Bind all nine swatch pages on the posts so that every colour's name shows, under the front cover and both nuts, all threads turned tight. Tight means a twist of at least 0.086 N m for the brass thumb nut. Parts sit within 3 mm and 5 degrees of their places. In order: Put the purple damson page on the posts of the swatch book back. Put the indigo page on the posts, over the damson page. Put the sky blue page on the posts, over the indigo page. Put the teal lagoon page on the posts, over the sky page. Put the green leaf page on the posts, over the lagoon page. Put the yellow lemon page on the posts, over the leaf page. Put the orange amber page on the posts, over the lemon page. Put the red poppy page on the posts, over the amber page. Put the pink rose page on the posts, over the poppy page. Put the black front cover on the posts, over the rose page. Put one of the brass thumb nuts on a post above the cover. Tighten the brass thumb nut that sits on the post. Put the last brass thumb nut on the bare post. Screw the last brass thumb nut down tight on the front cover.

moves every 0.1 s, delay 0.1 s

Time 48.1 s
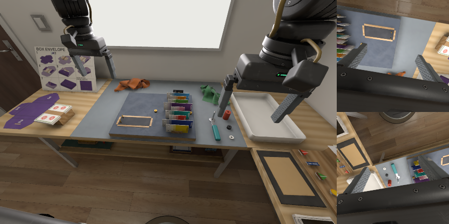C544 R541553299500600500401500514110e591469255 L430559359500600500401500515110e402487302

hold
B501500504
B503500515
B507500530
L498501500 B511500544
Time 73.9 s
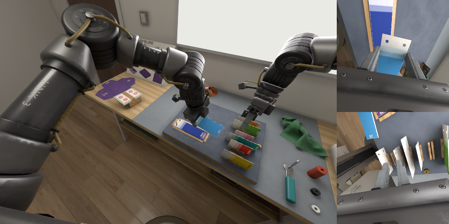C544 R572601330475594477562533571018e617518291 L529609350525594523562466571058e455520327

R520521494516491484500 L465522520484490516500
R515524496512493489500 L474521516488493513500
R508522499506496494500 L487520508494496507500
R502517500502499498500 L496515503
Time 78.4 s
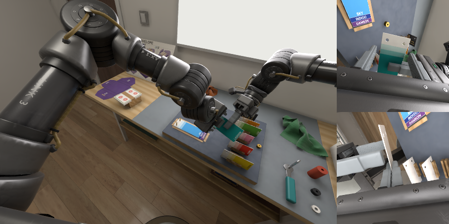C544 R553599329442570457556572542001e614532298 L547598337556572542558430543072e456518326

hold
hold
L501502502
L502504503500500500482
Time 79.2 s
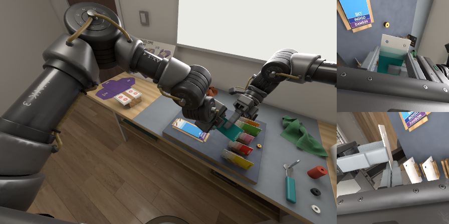C544 R553599329442570457556572542001e615532298 L548599338556572542557430543058e457519326

L500500500500500500496
hold
hold
R500499500
R504494503
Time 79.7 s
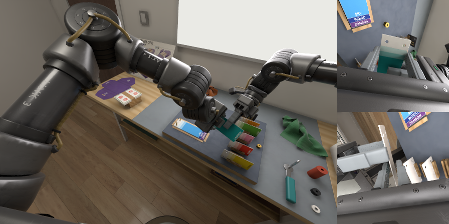C544 R553599329442570457556572542018e615532298 L548599338556572542557430543058e457519326

R510488507 L499500500
R521484513503498497500 L494503503497499502500
R530485517507496494500 L487507508494497506500e497495499
R536496518512493488500 L477512516489494511500
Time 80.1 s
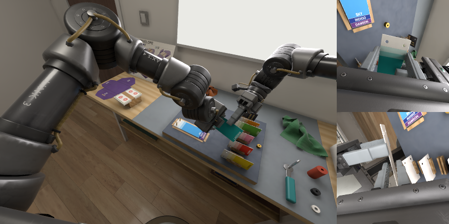C544 R557596332444571458556571543018e612527298 L547600338555573541558432544058e457519327

R540510516517491484500 L468517521485491515500
R543518515519489481500 L463520523482489517500
R543519516520488481500 L461521524481488518500
R542518517520488480500e509494491 L461520525481488518500
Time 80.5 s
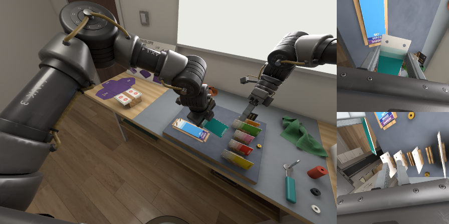C544 R574598339464588469562547563018e608517297 L535606346535588530563454562058e455519327

R541518516520489481500e516501490 L460520524482489518500
R537520514518490483500e518507491 L464521521483490517500
R531523512515492486500e518513493 L470521518485491515500
R519523508510495491500e514518498 L482521511491494509500
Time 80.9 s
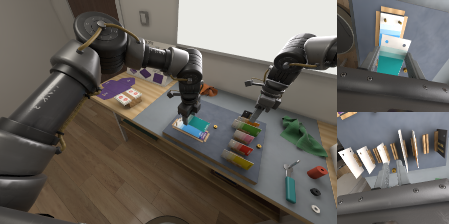C544 R590605345491599492558512581018e613517293 L519615356509599509559488580058e459524328

R509521504e509517501 L491518505496498504500
R501512501 L497512501
R499504499500500499500
R499499499
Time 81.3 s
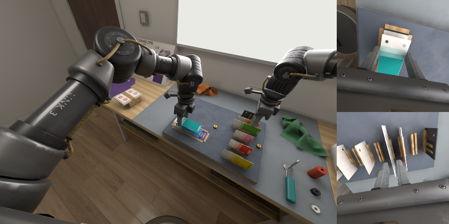C544 R595613348499600500555500584018e616523293 L514622358500600500555500583058e464530327

hold
hold
R500505500 L499504500
R499511500 L499507500
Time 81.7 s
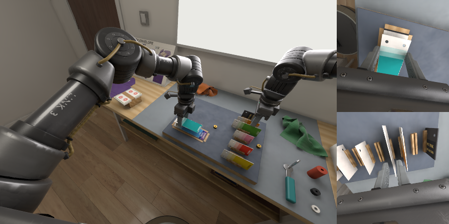C544 R595613348500600500555500584018e616523293 L514622359500600500555500583058e464530328

R499519499 L499510500
R499523499 L500511500
R500521499 L500511500
R500516499 L500509500
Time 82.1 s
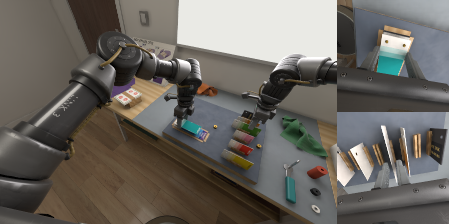C544 R595620347500600500555500584018e617527295 L514626359500600500555500583058e464533328

R500508500 L500505500
hold
hold
hold
L500501500
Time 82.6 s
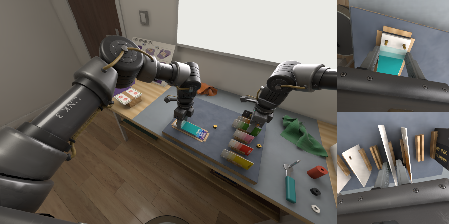C544 R595624347500600500555500584018e617530296 L514628359500600500555500583058e465534329

R500499500500500500482 L499501500500500500514
hold
hold
hold
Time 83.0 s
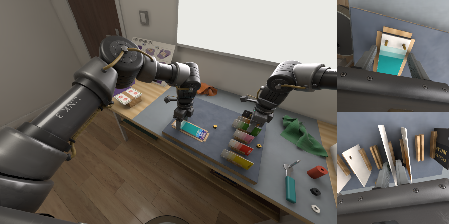C544 R595624347500600500555500584008e617529295 L514629359500600500555500583072e464535329

hold
hold
R500499500 L500499500
R500492500 L500493499
R499482500 L501484499501500500500
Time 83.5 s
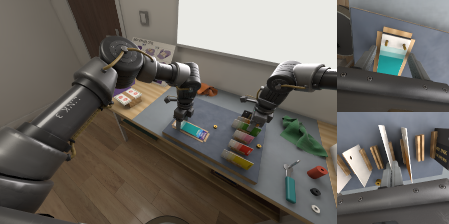C544 R595624347500600500555500584001e617529295 L514628359500600500555500583072e464534329

R498466499500500501500 L505471496503501498500
R495455497499501502500 L510462491506503495500e486469496
R484458492494504506500 L519463483511507490500e478469497
R471470487488506510500 L527470477515509485500e475476499
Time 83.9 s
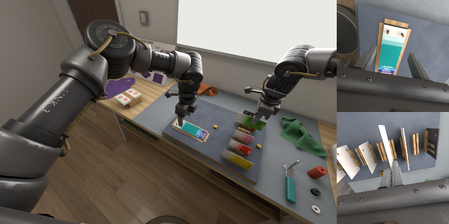C544 R593610346498600499556503583001e617522293 L517616356505600506557492581072e461526328

R460483483484509515500 L533474473517511482500e478482499
R453491480481510518500e489504510 L535473473518511481500
R451495478480511519500e492507509 L536472471519511482500
R450494477479511519500 L536472471519511482500
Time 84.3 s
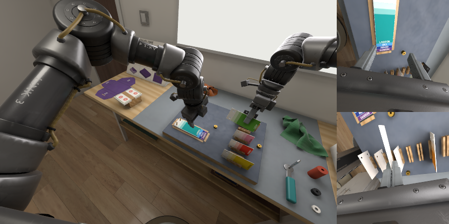C544 R577603339475594478562533571001e613520295 L531605345531591528563458566072e453517326

R450493478480511519500 L535476474517511483500
R453494481481511518500 L531483480514509485500
R465495486485509515500 L524496491509506491500
R477497491490506510500 L516506501
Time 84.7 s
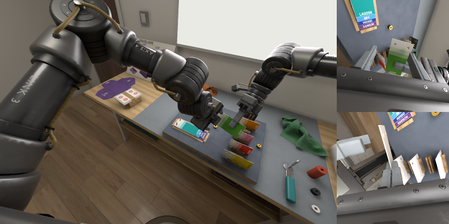C544 R558600331449576460559565549001e613528298 L544596336554573541558432545072e454515326

R488498495495503506500 L508507504501501499500
hold
hold
L499500500
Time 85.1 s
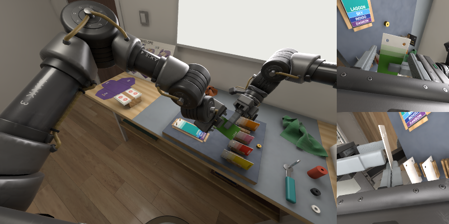C544 R553599329442570457556572542001e615533298 L547598337556572541558430543072e456518326

hold
L502501501
L503502502
L503503502500500500482
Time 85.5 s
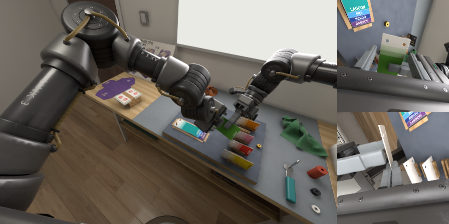C544 R553599329442570457556572542001e615533298 L547598337556572541558430543072e456519326

hold
hold
hold
hold
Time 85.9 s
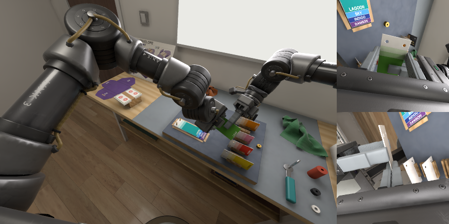C544 R553599329442570457556572542001e615533298 L548599338556572541558430543058e457520327

hold
R500500500500500500517 L500500500500500500496
hold
hold
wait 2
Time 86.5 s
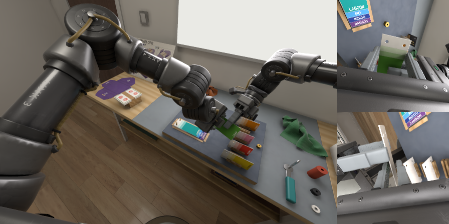C544 R553599329442570457556572542018e615533298 L548599338556572541558430543058e457520327

hold
R502497501
R506492504
R513486506502499498500 L497501502499499501500
R519483505504497495500e494469494 L491504505496497504500
R521490495509495491500e504469486 L482509512492495508500
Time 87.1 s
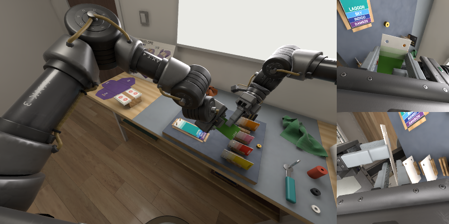C544 R556596330443570458556571543018e614530298 L548599338555572541558431543058e457520327

R516504479515492486500 L472515518487492513500
R513515468519489482500 L465519522483490516500e496500501
R512518466520489481500 L462521524482489518500e500501500
R511517467519489481500 L460520525481489518500e504505501
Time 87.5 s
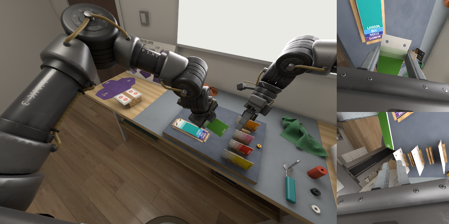C544 R563597324461586467561551561018e619521290 L538605345539586533562449560058e455520327

R510516467519489481500 L460520525481489518500e511510501
R509518469518489482500 L462521523482489518500e517514500
R509522473516490485500 L465522520484490516500e522517499
R507524481511493489500 L475521514488492512500
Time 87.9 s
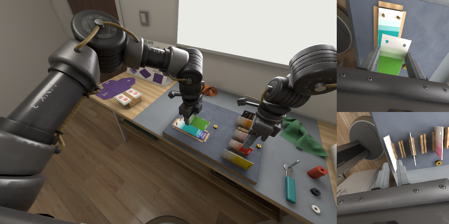C544 R567604310490599490559514579018e624516284 L521614355512599511560484578058e458523328

R504523490506497494500 L487520508494496507500
R501516497 L495515503498499503500
R500508499
L500501500
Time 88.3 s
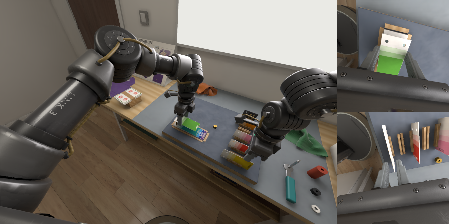C544 R569613305500600500555500584018e622519287 L514622358500600500555500584058e464530327

hold
hold
R499505500 L500504500
R499511500 L499508499
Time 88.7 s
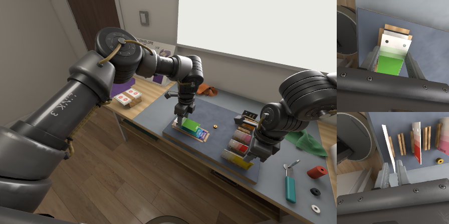C544 R569613305500600500555500583018e622519287 L514622359500600500555500584058e465530328

R499518499 L499511499
R500522500 L499512500
R500521499 L500511500
R499516499 L500509500
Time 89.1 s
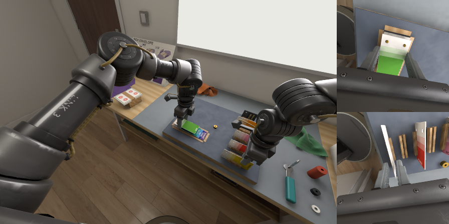C544 R569620305500600500555500583018e622524290 L514626358500600500555500584058e465533328

R499508500 L500505500
hold
hold
hold
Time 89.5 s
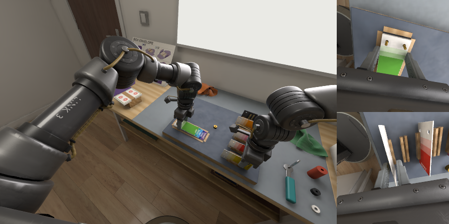C544 R569624305500600500555500584018e621528291 L514628359500600500555500584058e465534329

R500499500500500500482 L500500500500500500514
hold
hold
hold
hold
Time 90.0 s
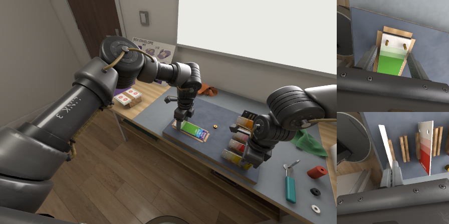C544 R569624305500600500555500584001e621528291 L514628359500600500555500583072e465534329

hold
R500496500 L500496499
R500488500e499488496 L500489499
R500474500e501477490 L502477498502501498500
R499458501499500501500e501470484 L507465494504502496500
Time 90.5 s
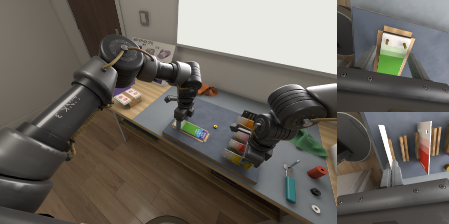C544 R569622305500600500555500584001e621526290 L514627358500600500555500584072e464533328

R496455505496502504500e504472482 L515461488508505492500
R491464511491505508500 L524467480513508487500
R487477519486508513500 L531473475517510484500
R483488525482510517500 L535474473518511482500e482481497
